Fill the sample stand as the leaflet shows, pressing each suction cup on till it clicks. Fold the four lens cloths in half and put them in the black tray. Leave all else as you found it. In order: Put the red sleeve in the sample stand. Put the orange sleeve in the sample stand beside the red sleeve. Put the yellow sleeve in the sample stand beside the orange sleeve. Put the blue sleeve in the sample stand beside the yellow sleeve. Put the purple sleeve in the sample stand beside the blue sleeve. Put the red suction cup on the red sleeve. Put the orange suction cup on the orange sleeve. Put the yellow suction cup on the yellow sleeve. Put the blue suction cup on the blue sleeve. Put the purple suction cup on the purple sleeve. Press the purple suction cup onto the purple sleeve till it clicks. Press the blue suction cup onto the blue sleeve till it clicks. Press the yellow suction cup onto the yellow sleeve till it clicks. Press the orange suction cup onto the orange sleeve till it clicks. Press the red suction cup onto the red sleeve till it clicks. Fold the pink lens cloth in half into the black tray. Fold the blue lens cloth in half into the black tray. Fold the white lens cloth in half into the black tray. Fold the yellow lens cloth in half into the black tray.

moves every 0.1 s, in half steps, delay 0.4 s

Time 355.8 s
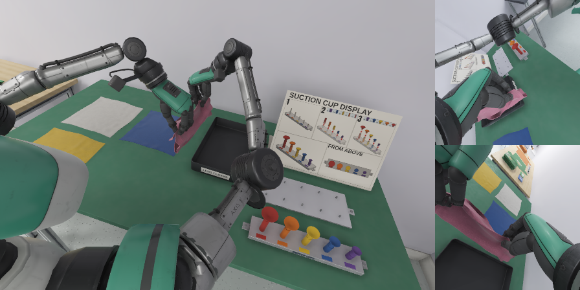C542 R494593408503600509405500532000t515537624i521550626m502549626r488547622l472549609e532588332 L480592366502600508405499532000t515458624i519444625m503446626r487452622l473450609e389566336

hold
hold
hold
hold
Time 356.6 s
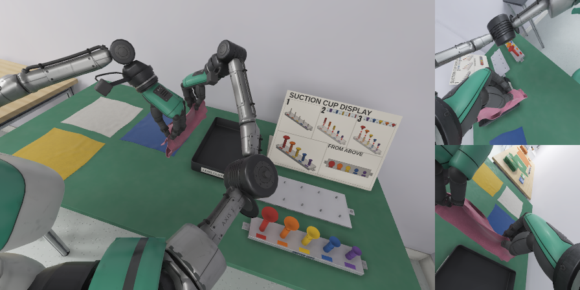C542 R490593404503600509405500532000t515537624i521550626m502549626r488547622l472549609e528588326 L477592362502600508405499532000t515458624i519444625m503446626r487452622l473450609e384566330

R497504491 L497504491
R493512481498500501500 L493514481498500501500
R490526465496500501500 L488526466
R485536450494500502500 L485536452496500501500
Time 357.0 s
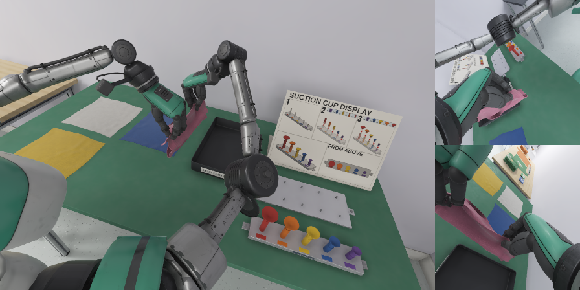C542 R491593404503600509405500532000t515537624i521550626m502549626r488547622l472549609e528588326 L477593363501600507405499532000t515458624i519444625m503446626r487452622l473450609e384566331

R481542441494500502500 L482542443494500500500
R479544440494498502500 L481546439494500500500e453506504
R479546440492498503500 L479546440494498502500
R479546440492500503500 L479546440494498502500
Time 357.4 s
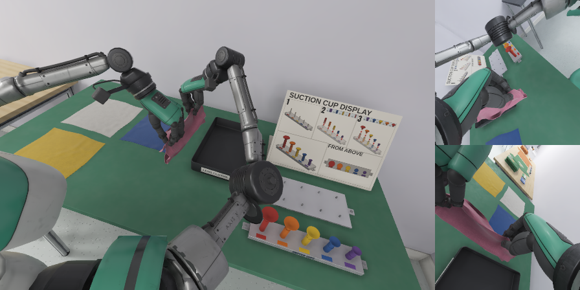C542 R489597399503600508405500532000t515537624i521550626m502549626r488547622l472549609e531591324 L475597358501600507405499532000t515458624i519444625m503446626r487452622l473450609e380566331

R481546441492500503500 L482546443
R483546447 L484546448496500499500
R489548462494498502500 L487548462e477508500
R492550477e517508475 L492552477496500501500
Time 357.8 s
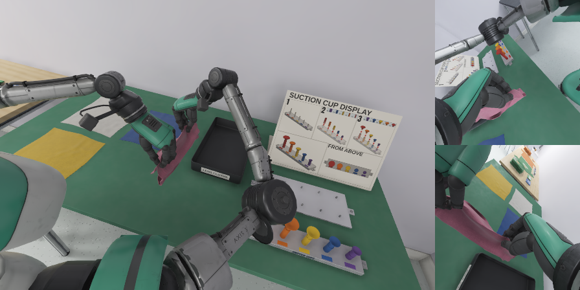C542 R485606387501600504405500532000t515537624i521550626m502549626r488547622l472549609e539597316 L471606345500600503405499531000t515458624i519444625m503446626r487452622l473450609e370568332

R497552491 L497554492
R499554498 L499554498
R498552501 L498552501
R496550501 L494550502
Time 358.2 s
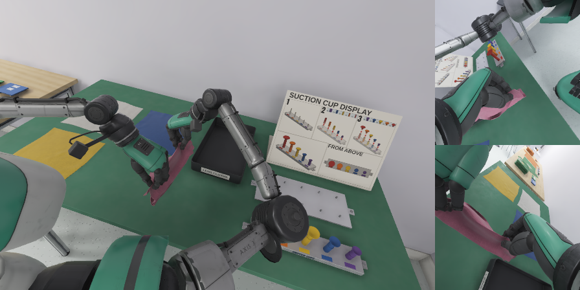C542 R481616377500600500405500531000t515537624i521550626m502549626r488547622l472549609e545601308 L468616336500600501405500531000t515458624i519444625m503446626r487452622l473450609e363570332

R491544503 L491544503
R487538505 L486540503e487510500
R482534504 L482534504
R480532505 L479532507
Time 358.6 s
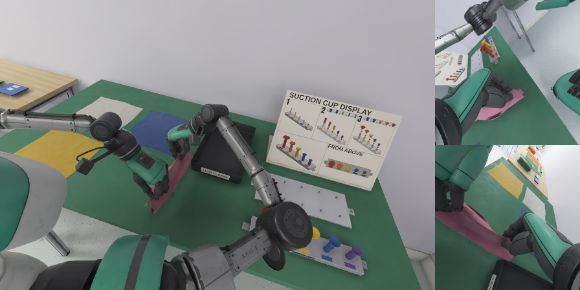C542 R481627377500600500405500531000t515537624i521550626m502549626r488547622l472549609e546603305 L468627335500600500405500531000t515458624i519444625m503446626r487452622l473450609e363575334

R476530504 L479530507
R477526508 L477528506
R477524506 L475524507
R475522507 L475522507
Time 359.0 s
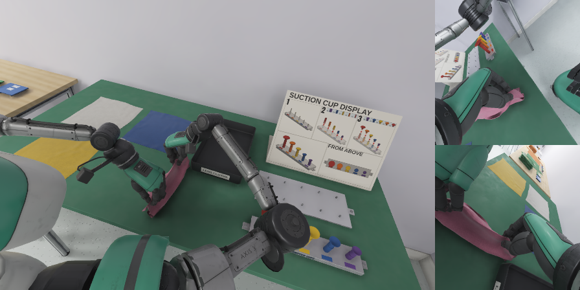C542 R478635377500600500405500531000t515537624i521550626m502549626r488547622l472549609e546606305 L465635336500600500405500531000t515458624i519444625m503446626r487452622l473450609e360578334

R475518507 L475518507
R475516507 L475516507
R475512507 L475512509
R475508507 L475510507
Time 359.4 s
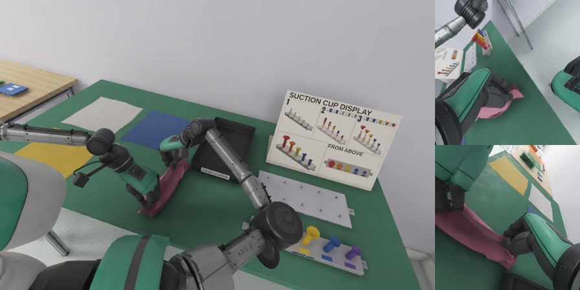C542 R473641379500600499405500531000t515537624i521550626m502549626r488547622l472549609e544608307 L460641337500600500405500531000t515458624i519444625m503446626r487452622l473450609e356581334

R480504505 L480504505
R488502502 L488502502e492494496
L494500502
hold
